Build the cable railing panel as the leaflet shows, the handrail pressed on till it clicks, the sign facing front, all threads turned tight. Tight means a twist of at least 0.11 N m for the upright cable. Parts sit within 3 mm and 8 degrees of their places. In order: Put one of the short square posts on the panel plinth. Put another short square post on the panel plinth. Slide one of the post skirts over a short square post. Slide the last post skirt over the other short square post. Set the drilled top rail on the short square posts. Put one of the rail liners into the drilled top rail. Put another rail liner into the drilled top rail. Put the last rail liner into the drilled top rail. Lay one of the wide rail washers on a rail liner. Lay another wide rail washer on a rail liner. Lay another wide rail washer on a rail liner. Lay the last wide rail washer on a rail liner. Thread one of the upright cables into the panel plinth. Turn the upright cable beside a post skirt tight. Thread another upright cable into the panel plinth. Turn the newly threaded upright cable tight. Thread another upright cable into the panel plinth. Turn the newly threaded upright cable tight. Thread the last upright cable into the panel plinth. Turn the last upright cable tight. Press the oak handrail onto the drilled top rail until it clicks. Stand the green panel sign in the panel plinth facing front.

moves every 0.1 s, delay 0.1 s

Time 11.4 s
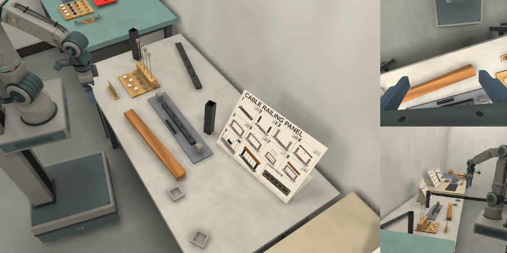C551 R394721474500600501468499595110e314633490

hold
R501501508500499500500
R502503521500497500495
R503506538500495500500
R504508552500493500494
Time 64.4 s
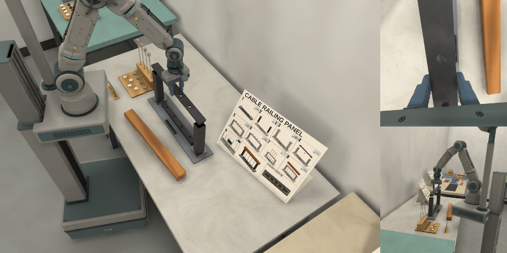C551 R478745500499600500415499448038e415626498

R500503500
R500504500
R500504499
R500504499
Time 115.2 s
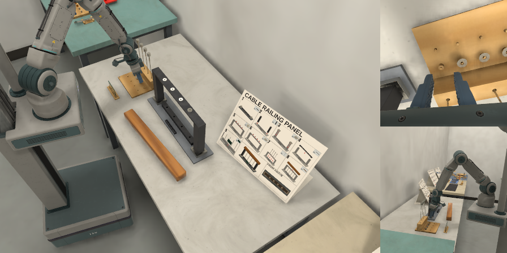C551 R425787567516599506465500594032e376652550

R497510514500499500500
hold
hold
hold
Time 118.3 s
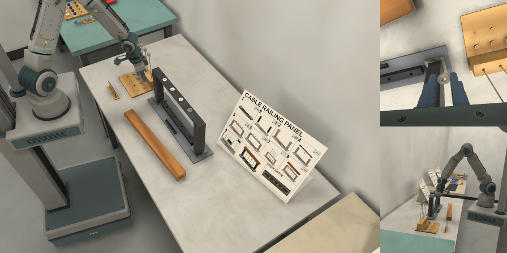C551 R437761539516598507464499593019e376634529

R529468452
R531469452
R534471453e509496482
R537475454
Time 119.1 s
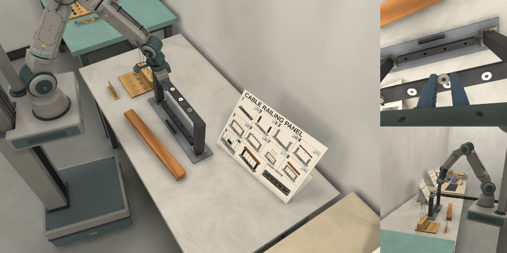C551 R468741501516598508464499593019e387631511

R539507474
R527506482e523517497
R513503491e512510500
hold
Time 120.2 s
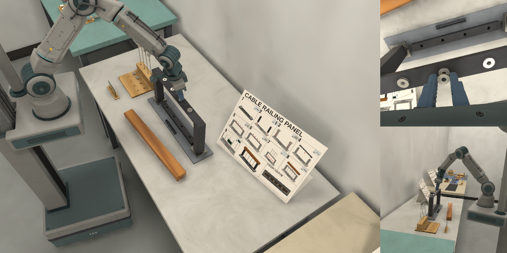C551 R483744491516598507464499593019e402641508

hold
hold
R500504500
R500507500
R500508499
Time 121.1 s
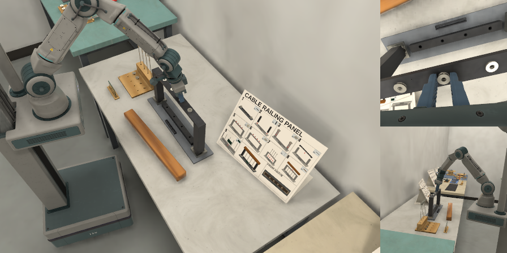C551 R483747492517598508464499593019e403641508

hold
R500500500
hold
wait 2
R500500500500500500509
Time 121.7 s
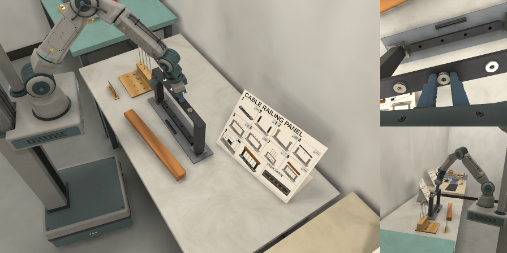C551 R483747492517598508463499593019e403641507

R500501500
R500502500500500500510
R500501500500500500509
hold
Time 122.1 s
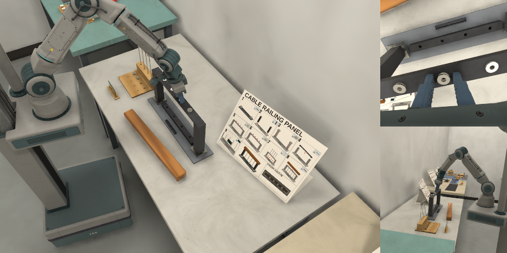C551 R483747492517598508463499593030e403642507

hold
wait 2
R498487501
R494474505
R479469517499499500500
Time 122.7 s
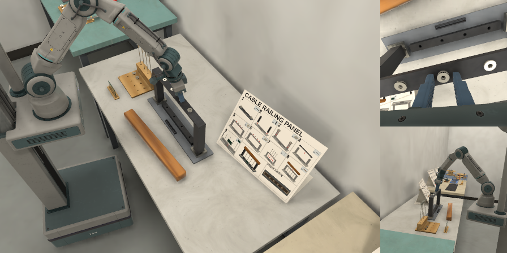C551 R483744492517598508463499593029e402641507

R464474530499498500500
R455488540500497500500
R451503542500497501500
R452517543500497501500e470489513
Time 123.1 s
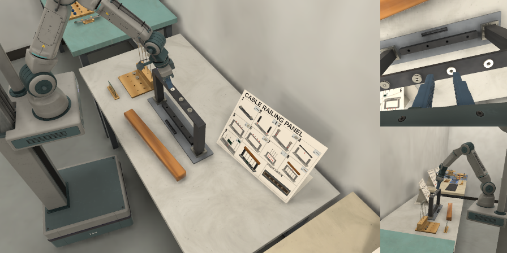C551 R467736505517598508461499592029e387631510

R455523544500496501500
R458528545500496500500
R462531545500496500500
R466534547500497500500
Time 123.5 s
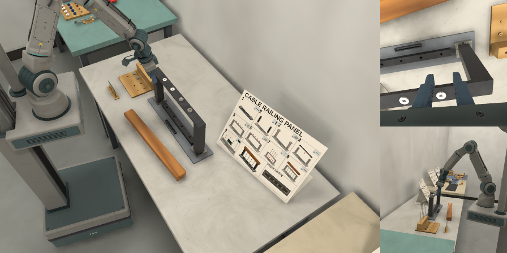C551 R448747523516598509456499590029e377628515

R470536549500497501503
R472537550500497501500
R473537549500497501500
R474537550e500522535
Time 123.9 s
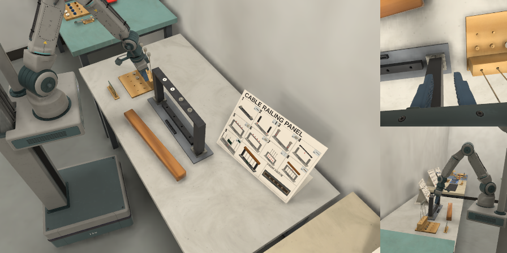C551 R436762543515598509452500588032e376632525

R476538551501498500500e499526537
R478538552501498500500e498528538
R479537551500498500500e496531537
R480537550e493533537
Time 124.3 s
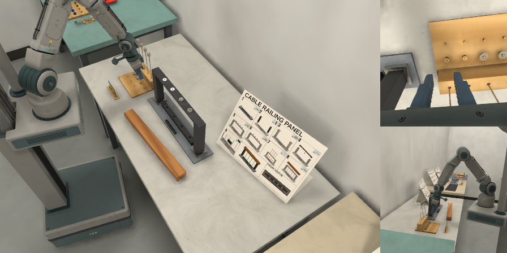C551 R426777564515599509450499587032e375643541

R481536548501499500500e490534535
R486529539501499500500e491529527
R490520528
R495509514
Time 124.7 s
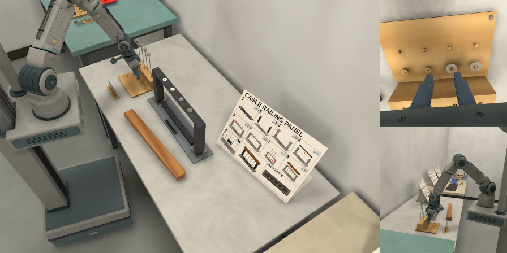C551 R419791582514599509449500586032e371657555

hold
R501500500
hold
R500501500
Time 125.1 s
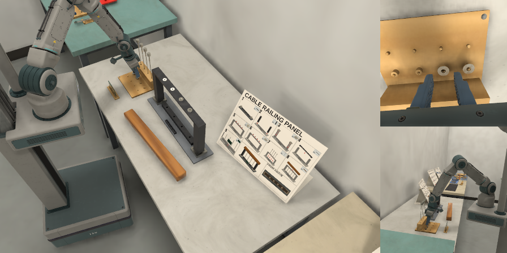C551 R418793584515598509449499586032e370660558

R500505500
R500511499
R500514500
R500513500
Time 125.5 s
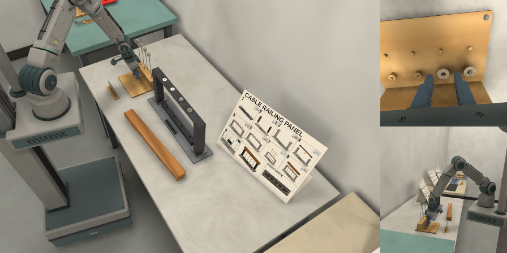C551 R418796584514599509448499586032e371661558

R500507500
hold
hold
R500500500500499500482
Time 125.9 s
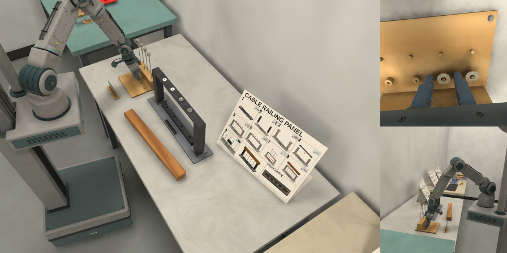C551 R418798584515598509449499586032e373663559

hold
R500500500500500500500
hold
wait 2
R501489499
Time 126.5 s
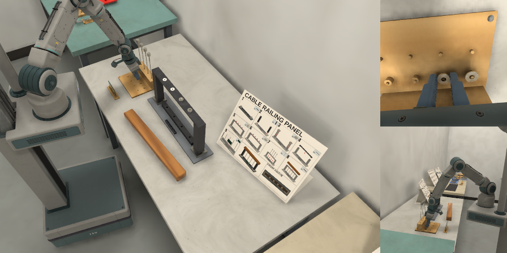C551 R418798584514598510448499585020e374663559

R501477497
R504464489
R507458478
R512453467
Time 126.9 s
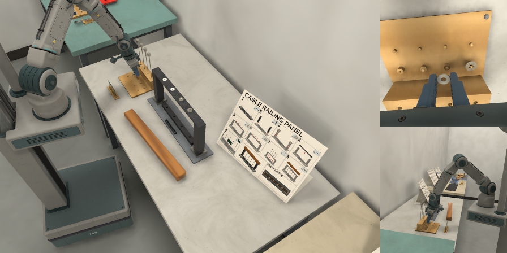C551 R419788581515598510448499585020e371657556

R514451459
R516452454e494463465
R517455452
R519459450
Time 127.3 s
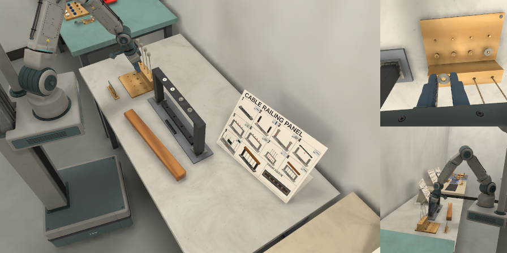C551 R425768564514598510448499585020e369641541

R522462448499500500500
R526464447
R529466449
R535470452
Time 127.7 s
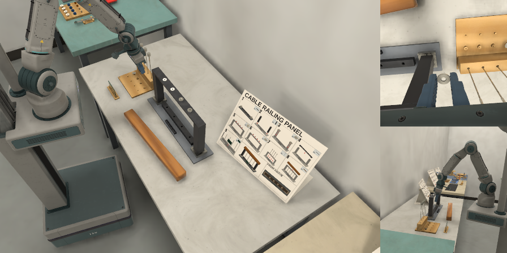C551 R435752543514598510448499585020e369630526

R541474454e514497482
R547480455e522504489
R549488457
R551497458
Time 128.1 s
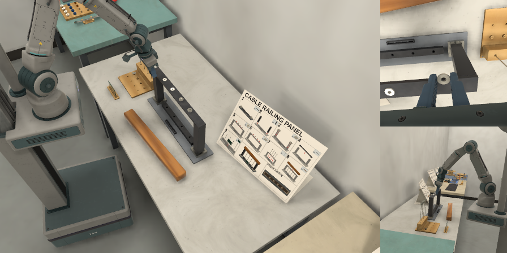C551 R452742524514598510448499585020e375628517

R549505461
R539508468
R527507478
R514503489
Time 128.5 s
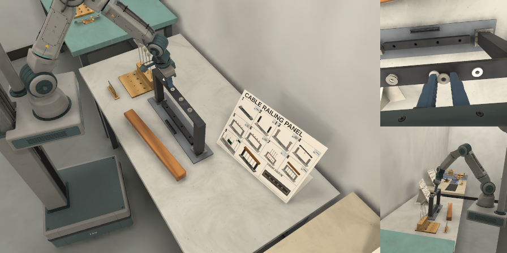C551 R471743510514598510448499585020e391634514

R505501497
R500500500
hold
hold
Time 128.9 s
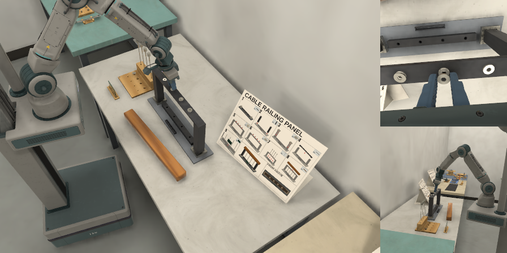C551 R473744508515598510448499585020e394636513

hold
R499504500
R499507500501500499500
R500507500
R500505500
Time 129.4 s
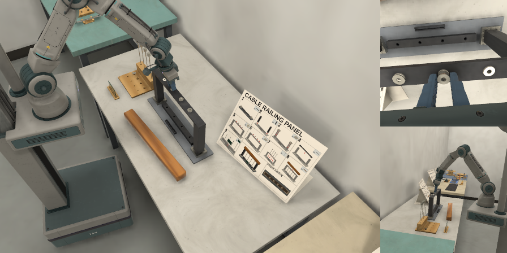C551 R473746508515598510448499585020e394636512

R500504500
R500504500
hold
R500501500
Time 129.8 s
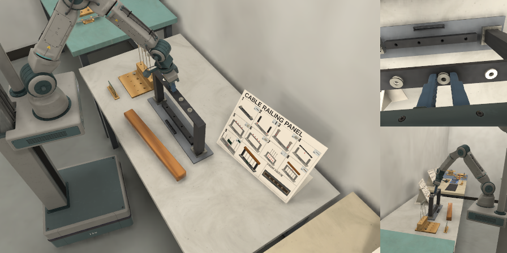C551 R473747508516598511448499585020e395637512

hold
hold
R500501500500500500508
hold
R500501500500500500510
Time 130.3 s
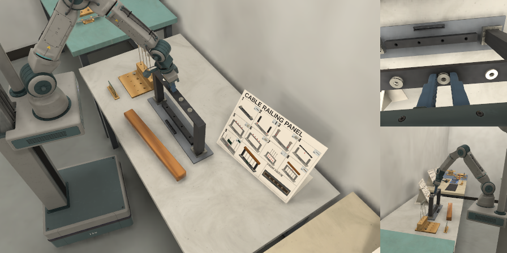C551 R473747508516598511448499585020e395637512

R500501500500500500509
R500500500
hold
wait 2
R499488501
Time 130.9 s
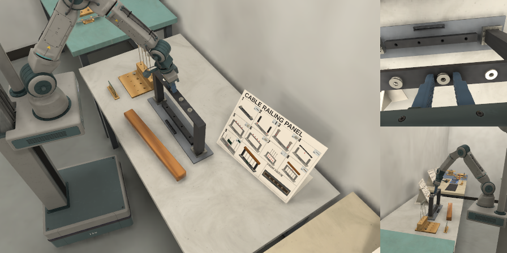C551 R473747508516598511448499585029e395637512

R495476504e484490503
R482469515
R467473527
R457488536
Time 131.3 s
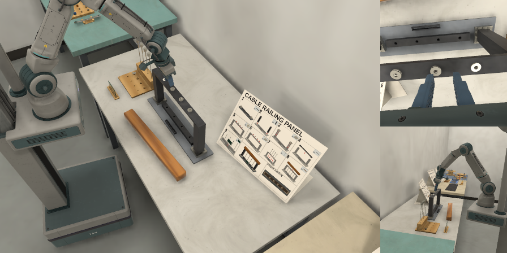C551 R468738512516598511448499585029e389633513

R454504539
R455517541
R457522542
R459527542
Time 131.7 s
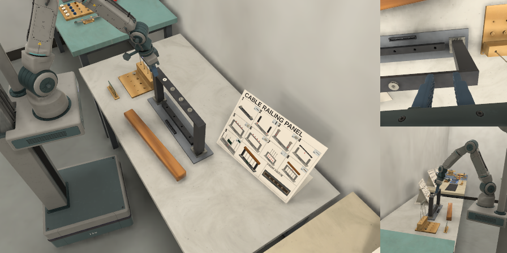C551 R449741528516598511448499585029e374627515

R462530543e488507525
R466533544
R469534545
R473536545500500501500
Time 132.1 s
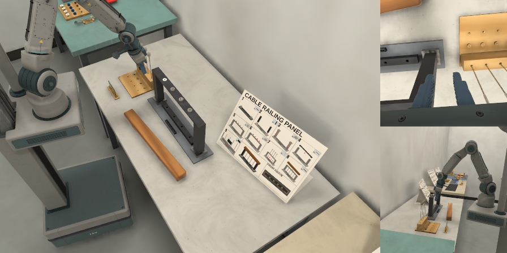C551 R433754546516598510448499585029e369629524

R477538546
R479539547
R480539547500500500503
R481539547
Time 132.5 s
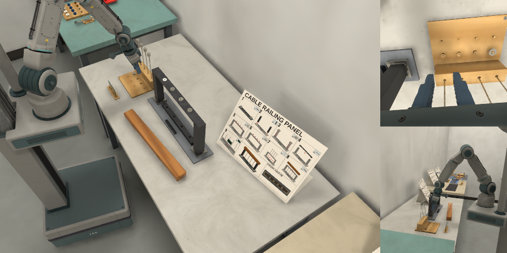C551 R424769565515598509448500586030e369638539

R481539548
R482537547
R482535544e487536532
R485528536e488530525
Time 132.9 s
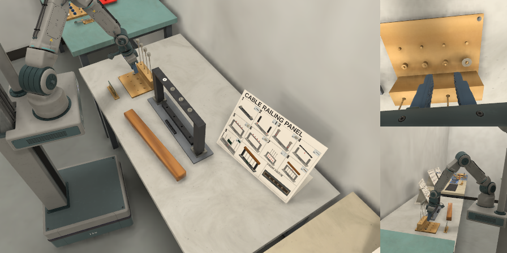C551 R416785584515598509448500586032e366653554

R490519526e491522517
R496509513501500501500e496511508
Re500504502
hold
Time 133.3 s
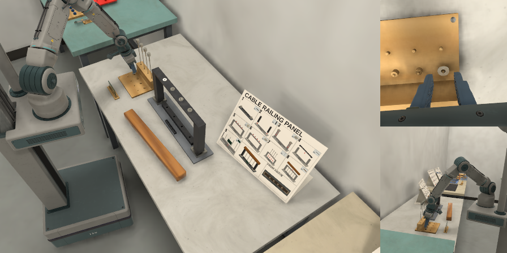C551 R412793594514599509448499586032e361663562

hold
hold
hold
R500506500
R500512500
